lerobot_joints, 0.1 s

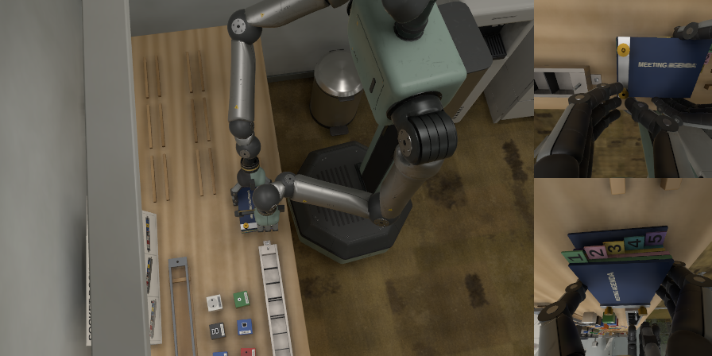R joints 65 11 -114 78 -30 -11 -24, 465 93 30, 8 44 -89, -99 12 -3, 99, tips 0 -59 145, 23 55 147, 0 57 147, -23 57 146. L joints 5 12 -29 101 52 -106 56, 442 187 85, -1 0 -100, -19 -98 0, 4, tips 0 12 145, 23 -9 147, 0 -10 147, -23 -10 147. Torso joints 905. Base. Camera 551 625 1758, -8 -32 -94, -97 26 -1
{"right_j1.pos": 64.6, "right_j2.pos": 11.2, "right_j3.pos": -113.8, "right_j4.pos": 78.3, "right_j5.pos": -30.4, "right_j6.pos": -10.9, "right_j7.pos": -23.7, "right_grip.pos": 78, "right_thumb_x.pos": 0.0, "right_thumb_y.pos": -59.2, "right_thumb_z.pos": 145.1, "right_index_x.pos": 23.0, "right_index_y.pos": 54.8, "right_index_z.pos": 146.6, "right_middle_x.pos": 0.0, "right_middle_y.pos": 57.1, "right_middle_z.pos": 146.7, "right_ring_x.pos": -23.0, "right_ring_y.pos": 56.9, "right_ring_z.pos": 146.5, "left_j1.pos": 4.6, "left_j2.pos": 12.1, "left_j3.pos": -28.6, "left_j4.pos": 101.5, "left_j5.pos": 52.0, "left_j6.pos": -106.3, "left_j7.pos": 56.3, "left_grip.pos": 3, "left_thumb_x.pos": 0.0, "left_thumb_y.pos": 11.7, "left_thumb_z.pos": 145.3, "left_index_x.pos": 23.0, "left_index_y.pos": -9.2, "left_index_z.pos": 146.6, "left_middle_x.pos": 0.0, "left_middle_y.pos": -9.6, "left_middle_z.pos": 146.6, "left_ring_x.pos": -23.0, "left_ring_y.pos": -9.7, "left_ring_z.pos": 146.8, "t1.pos": 905.1, "forward.pos": 0.0, "left.pos": 0.0, "turn_left.pos": 0.0}

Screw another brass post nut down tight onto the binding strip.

{"right_j1.pos": 64.4, "right_j2.pos": 11.0, "right_j3.pos": -113.9, "right_j4.pos": 77.7, "right_j5.pos": -30.5, "right_j6.pos": -10.7, "right_j7.pos": -23.8, "right_grip.pos": 66, "right_thumb_x.pos": 0.0, "right_thumb_y.pos": -28.0, "right_thumb_z.pos": 144.2, "right_index_x.pos": 23.0, "right_index_y.pos": 40.0, "right_index_z.pos": 147.5, "right_middle_x.pos": 0.0, "right_middle_y.pos": 36.2, "right_middle_z.pos": 147.7, "right_ring_x.pos": -23.0, "right_ring_y.pos": 36.9, "right_ring_z.pos": 147.4, "left_j1.pos": 7.1, "left_j2.pos": 14.2, "left_j3.pos": -32.6, "left_j4.pos": 100.1, "left_j5.pos": 62.0, "left_j6.pos": -108.2, "left_j7.pos": 78.2, "left_grip.pos": 2, "left_thumb_x.pos": 0.0, "left_thumb_y.pos": 12.0, "left_thumb_z.pos": 145.4, "left_index_x.pos": 23.0, "left_index_y.pos": -9.5, "left_index_z.pos": 146.8, "left_middle_x.pos": 0.0, "left_middle_y.pos": -9.5, "left_middle_z.pos": 146.6, "left_ring_x.pos": -23.0, "left_ring_y.pos": -10.0, "left_ring_z.pos": 147.0, "t1.pos": 904.6, "forward.pos": 0.0, "left.pos": 0.0, "turn_left.pos": 0.0}
